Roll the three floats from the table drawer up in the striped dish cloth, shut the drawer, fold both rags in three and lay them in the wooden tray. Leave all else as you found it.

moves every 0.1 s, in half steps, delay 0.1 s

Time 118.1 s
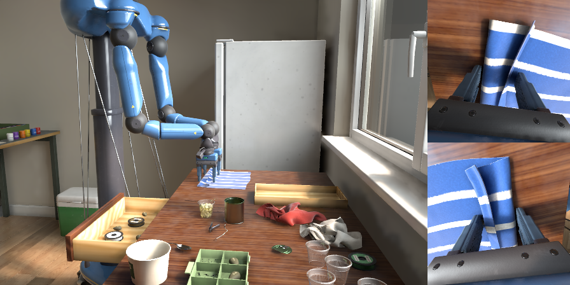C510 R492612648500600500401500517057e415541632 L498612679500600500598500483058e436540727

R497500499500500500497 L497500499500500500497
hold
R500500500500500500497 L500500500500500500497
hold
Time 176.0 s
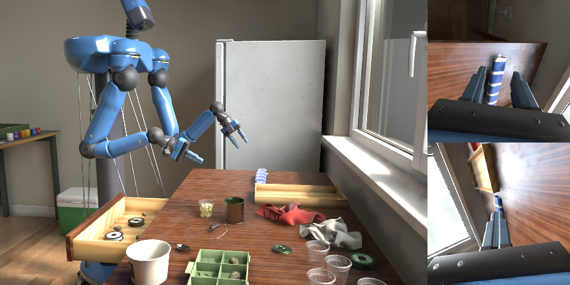C510 R488582616587547487454588508000e360571639 L538578699558581490580441486044e446580728

hold
B499500500
B492500500
B478500500
B463500500
B452500500
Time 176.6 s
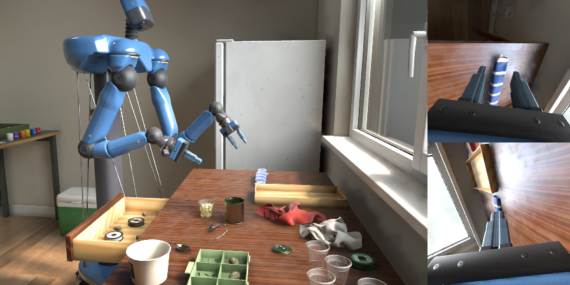C510 R484583617587548487453588508000e352571640 L534579700557581490580442486044e437580729

B445500499
B443500499
B446500500
B453500500
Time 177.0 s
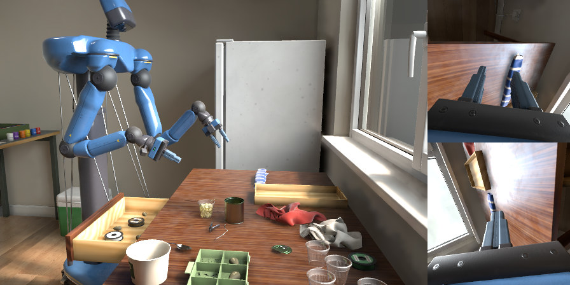C510 R461582621587547487454588508000e333571643 L511578703558581490579441486044e419580732

B465500500
B478500500
B492500500
B495497500
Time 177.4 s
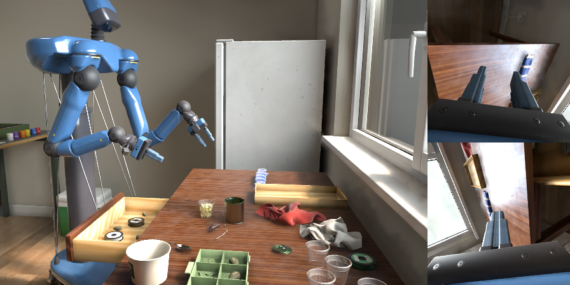C510 R443581624588546487454589508000e316571646 L493577706558580490579441486044e402581735

B488492500
B477487500
B468482500
B461479500
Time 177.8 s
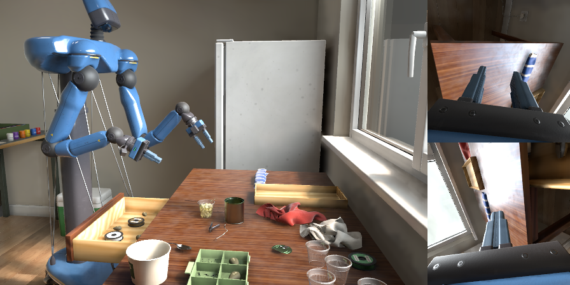C510 R441582622587548487453588508000e311571644 L491579704557581490580442486044e397580733

B456476500
B453474500
B452473501
B453473501
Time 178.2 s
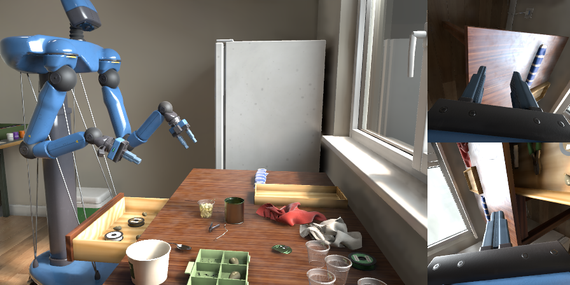C510 R418582614587547487454588508000e290571637 L468578697558581490580441486044e376580725

B455474500
B458476500
B463480500
B469483500
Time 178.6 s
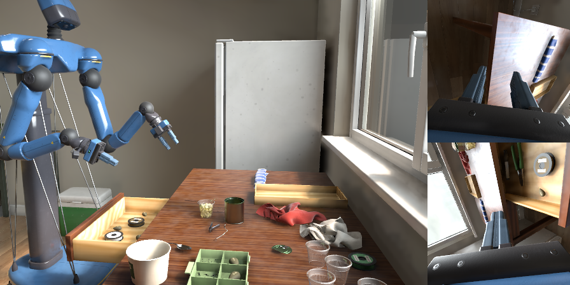C510 R396582606587547487454588508000e268571629 L446578689558581490579441486044e354580717

B477487500
B486492500
hold
hold
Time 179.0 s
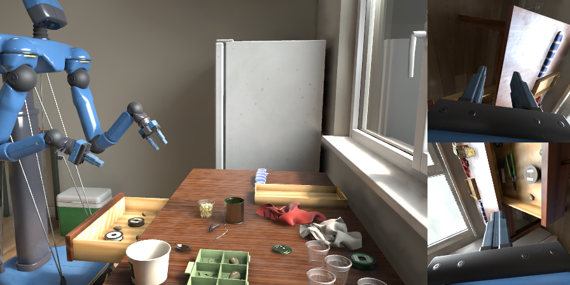C510 R384581602588547487454588508000e257571624 L434578684558581490579441486044e342581713

hold
hold
hold
hold
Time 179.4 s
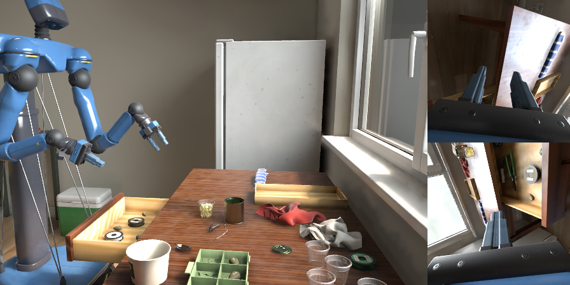C510 R386582602587547487454588508000e257571624 L436579685558581490580441486044e343581713

hold
hold
hold
hold
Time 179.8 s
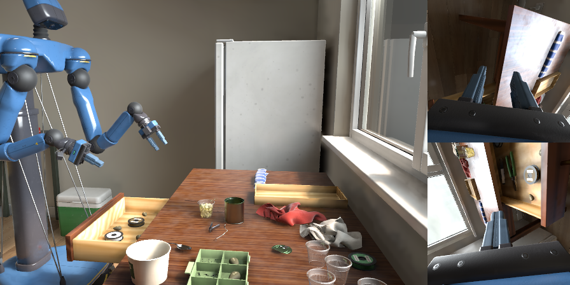C510 R385582602587547487454588508000e257571624 L435578685558581490580441486044e342580713

hold
R500508500e500510500 L500508500e500510500
R500524500e500524500 L500524500e500524500
R500540500e498536501 L500540500e498538501
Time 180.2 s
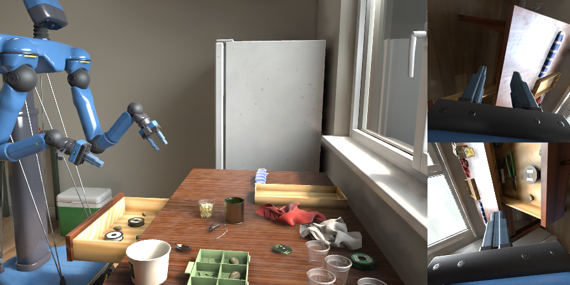C510 R385583602587547487454588508000e257572624 L435579685558581490580441486044e342581713

R500548500e498540501 L500548500e495542502
R500548500e498540501 L500548500e495542502
R500542500e500538500 L500542500e498540501
R500538500e500540500 L500538500e500540500
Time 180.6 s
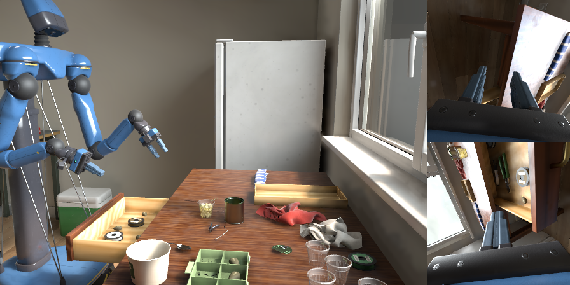C510 R385593602587547487454588508000e256580624 L435589685558581490580441486044e342590714

R500536500e500540500 L500536500e502540499
R500530500e502540499 L500530500e505538498
R500518500e502534499 L500518500e507530497
L500506500
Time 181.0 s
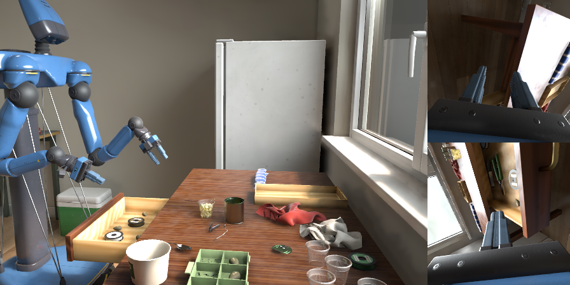C510 R385601602587547487454588508000e256589624 L435597685558581490580441486044e342599714

hold
hold
hold
hold
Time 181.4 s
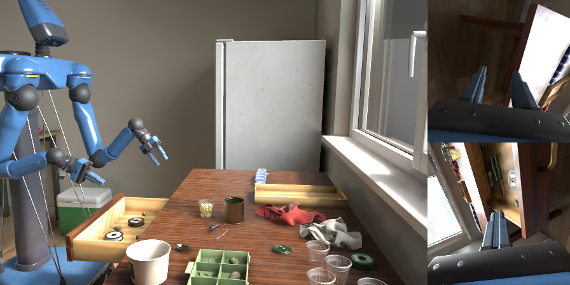C510 R385602602587547487454588508000e257591624 L435598685558581490580441486044e343600713

R492516506498498496500
R484534514499498494500
R483550516499498492500
R485564515498496490500
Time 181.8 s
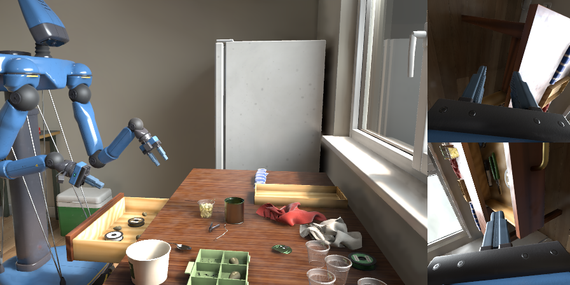C510 R382608604589543488457590506000e251587623 L435598685558581490580441486044e343600713

R491574509
R499578503
R511574500 L500500500
R516568497
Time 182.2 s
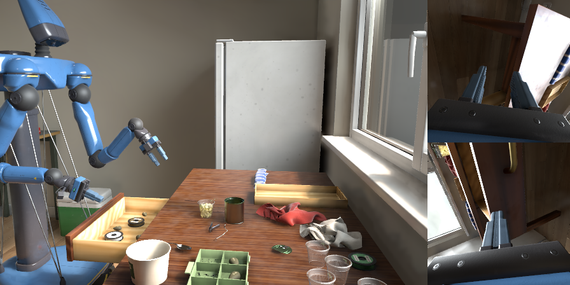C510 R382623605591541489460591505000e250586623 L435598685558581490580441486044e343600713

R523552497
R524536496
R516518497
hold
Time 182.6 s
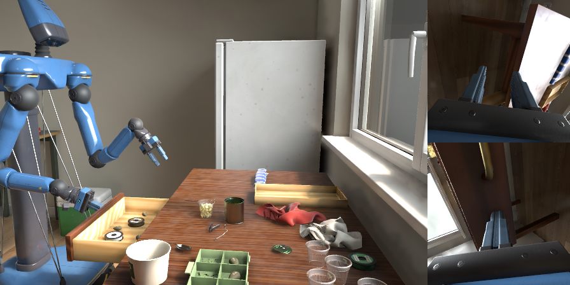C510 R387633605591541489460591505000e256590622 L435598685558581490580441486044e342600713

hold
hold
R506500499
R513500499
R517500499
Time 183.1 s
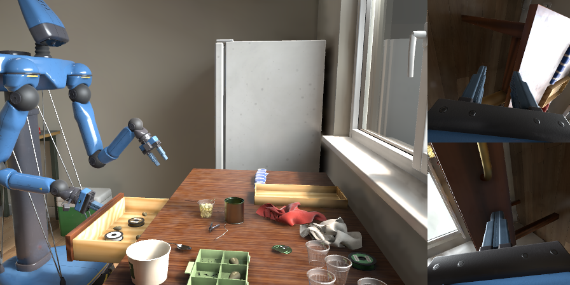C510 R387634605591541489460591505000e257591622 L435598685558581490580441486044e342600713

R523498497
R529498496
R535498495
R551498493
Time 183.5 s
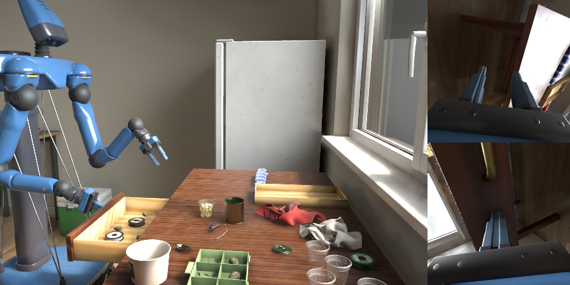C510 R391634604590541489459591505000e261593622 L434598685558581490580441486044e342600713

R560498491
R566500491
R568500490
R570500491
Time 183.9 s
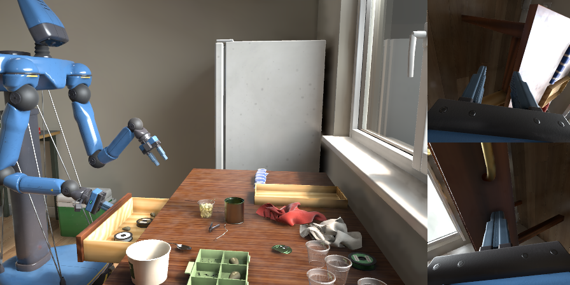C510 R401634603590541489459591505000e270597620 L435598685558581490580441486044e342600713

R572500490
R574500489
R574500489
R574500489
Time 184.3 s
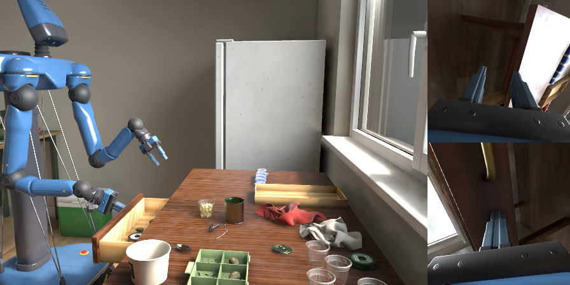C510 R414634601590541489459591505000e283601618 L434598685558581490580441486044e342600713

R574500489
R572500490
R572500490
R574500489
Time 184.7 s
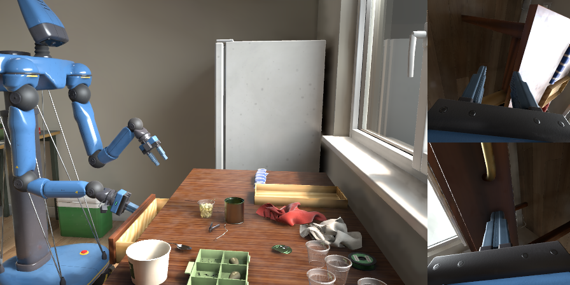C510 R428634599591541489459591505000e296603616 L434598685558581490580441486044e342600713

R574500489
R573500487
R571500488
R569500489
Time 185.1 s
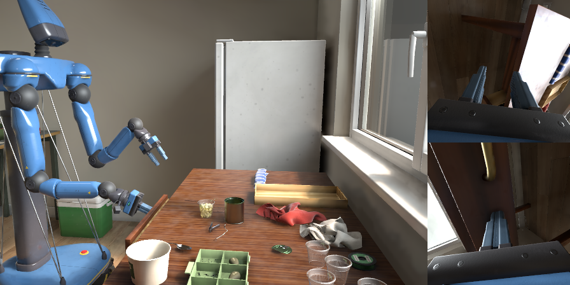C510 R444634598591541489459591505000e314603614 L434598685558581490580441486044e342600713

R568500490
R563500490
R559500489
R552500490
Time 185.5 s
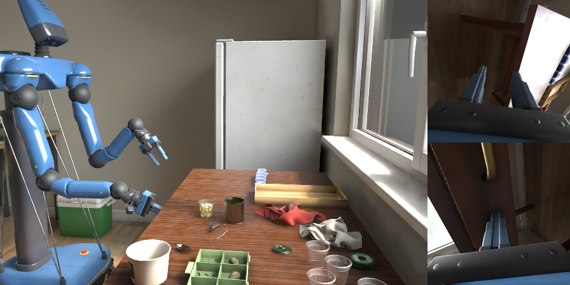C510 R455634596591541489459591505000e323601613 L434598685558581490580441486044e342600713

R546500491
R540500491
R535500491
R530500493
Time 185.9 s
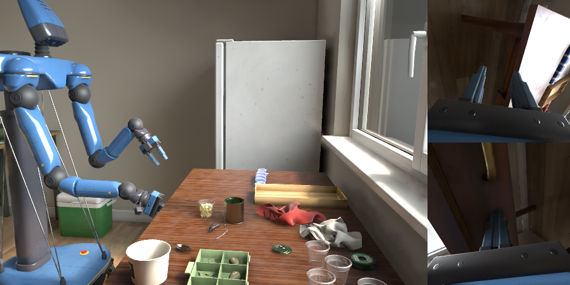C510 R464634595591541489459591505000e333598612 L435598685558581490580441486044e342600713

R524500494
R517500495
hold
hold
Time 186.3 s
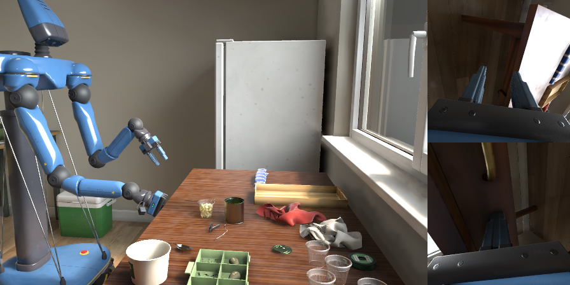C510 R466634595591541489459591505000e335597611 L435598685558581490580441486044e342600713

R515500494
R519500494
R521500493
R524500494
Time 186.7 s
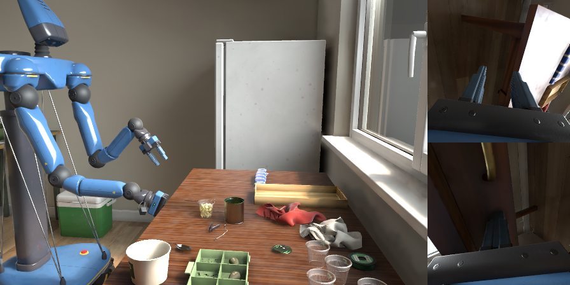C510 R468634595591541489459591505000e337597611 L435598685558581490580441486044e342600713

R523500492
R519500494
R515500494
hold
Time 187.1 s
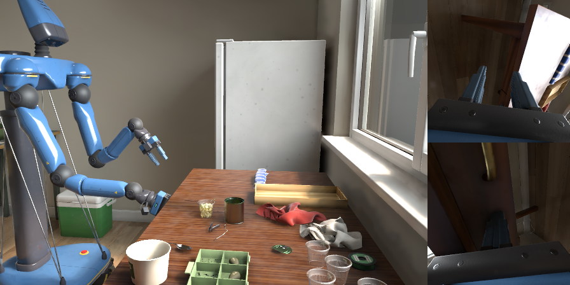C510 R469634594590541489459591505000e338596611 L434598685558581490579441486044e342600713

hold
R516500493
R517500495
R519500494
R521500493
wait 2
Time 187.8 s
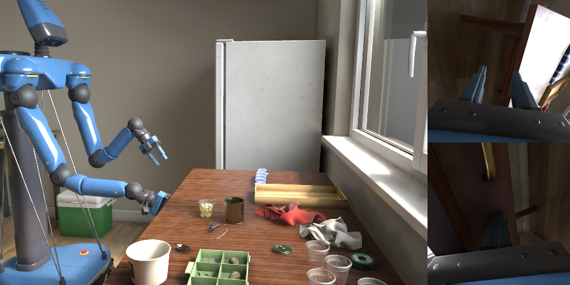C510 R469634594590541489459591505000e339596611 L434598685558581490579441486044e342600713

R513498494
R505498496 L505504496498498501500
R490496498 L501502493496494502500
R474494501 L499500494496494502500
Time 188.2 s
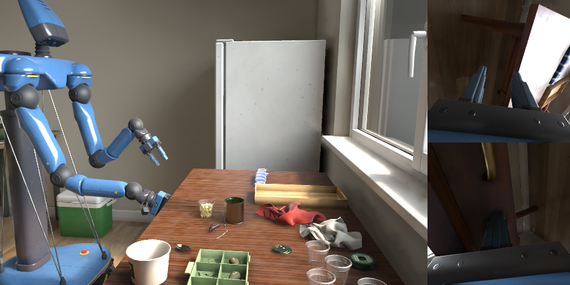C510 R469633594591541489459591505000e338596611 L435598684558581490580441488044e342600713

R459494505 L497498493496494502500
R452492506 L497498493495492502503
R450490507 L499500492493490503500
R452488506500500500507 L500500489493488503500
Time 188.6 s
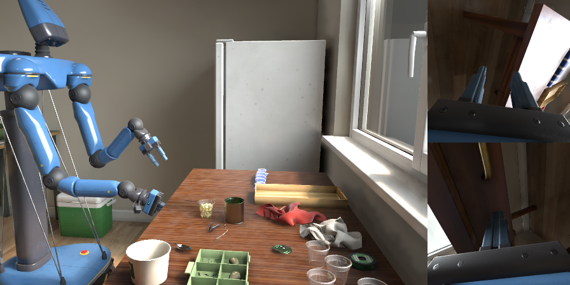C510 R460632595591541489460591505000e330599612 L435598683557582490582442494044e343600712

R458486503503502501500 L501500487491486504500
R461482502506504504511 L500500485491486504500
R464478503511506506500 L497500484490486507500
R466474502519510509517 L498500486490484507500
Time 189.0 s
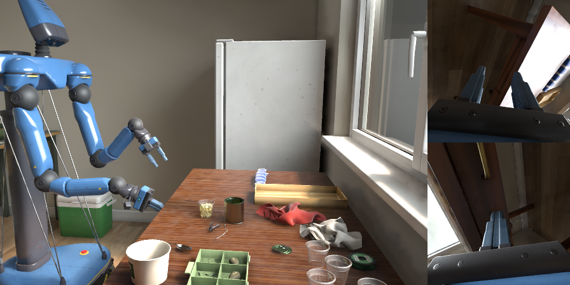C510 R451628596589543488458590509003e320602613 L434599679555583491583445507047e345600711

R468470501523514512500 L498502486489484505500
R470470500525516513505 L499502483489486505500
R474470501528516514500 L499500483489484505500
R478470499531516515506 L498500486489484505500
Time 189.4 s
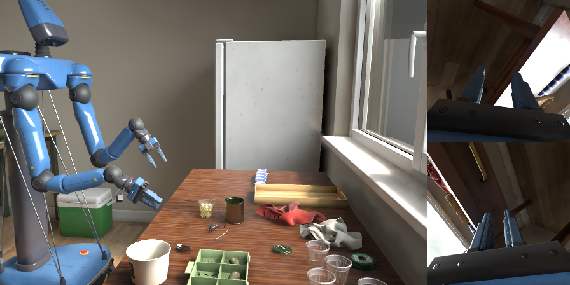C510 R444622596584553488452583530022e316603614 L434599676553584490584450522047e346599709

R479472498528518514500 L498500486489484505500
R480474500525518513503 L497500484489484505500
R482478499522516510500 L497500484489484505500
R484480498521514508500 L500500485489484505500
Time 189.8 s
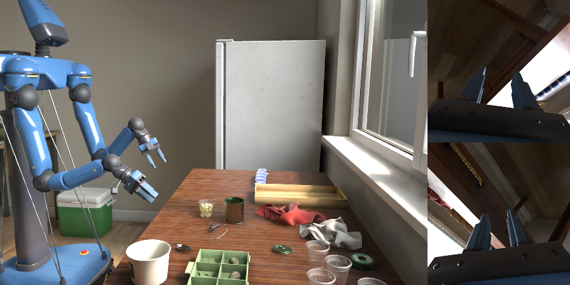C510 R438615596576564489451567555031e319602613 L434599672551586489581456538047e348598707

R486482498519514509500 L500502485489484505500
R486482498518516507504 L497502484490484507500
R486482498518518507500 L497500484490484507500
R486482498517518508500 L498500486489484505500
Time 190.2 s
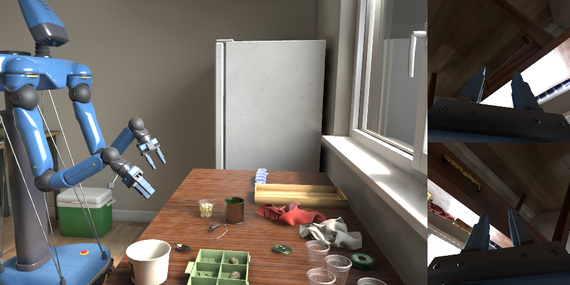C510 R435611596571570490455555570035e321602613 L433599668548587489578464552047e350597706

R485482496517518508500 L498500486489484505500
R486484498518518507504 L499500483489484505500
R486484498518518507500 L499500483489484505500
R486484498519520509500 L498500486489484505500
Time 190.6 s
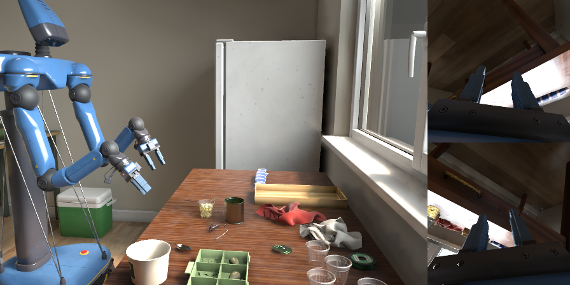C510 R432608595566575491462544581039e323601612 L433600665547588487572470562047e351597705

R488484497518520507500 L498500486489484505500
R489484496517520508504 L499500483489484505500
R488488497517522508500 L499500483489484505500
R489488496517522508500 L499500483489484505503
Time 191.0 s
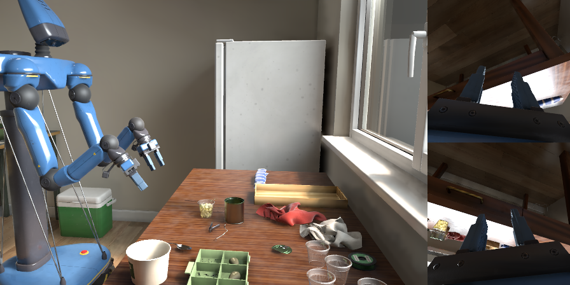C510 R429604594559580491475528593043e328600611 L433600661545588486564480575047e352596703

R489488496517522508500 L497500484489484505500
R491488495517524508503 L498500486489484505500
R492490497516524506500 L500500485489486505500
R492492497516524506500 L500500485489486505500
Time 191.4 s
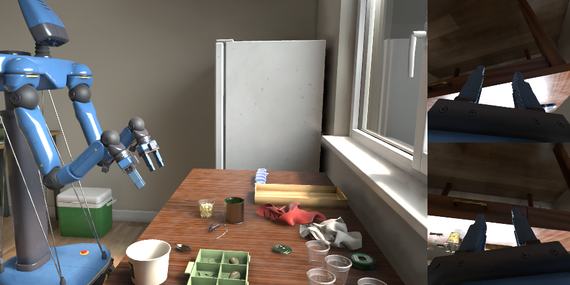C510 R427602593554584492489516598046e331599610 L432600658543589484556488582050e352595702

R494492496514522507500 L498500486491488504500
R496492495511520506503 L499500487493490503500
R496496495511518504500 L500500489493490503500
R497498497509516505500 L499500492495490502500
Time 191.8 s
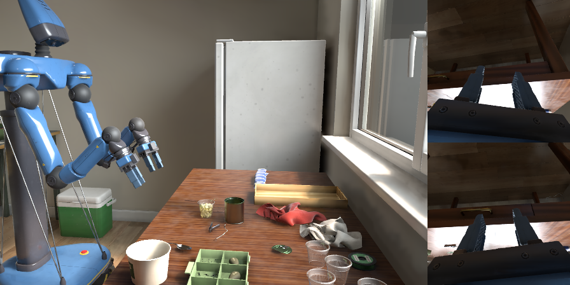C510 R426601593549587492505506600049e334598610 L432600655542589482548495588050e353595701

R497496499506512504500 L499500492497492503500
R499496498505510502500 L499500494497494503500
R499500498505508502500 L498500496496496502500
R499500498503506503500 L498500496
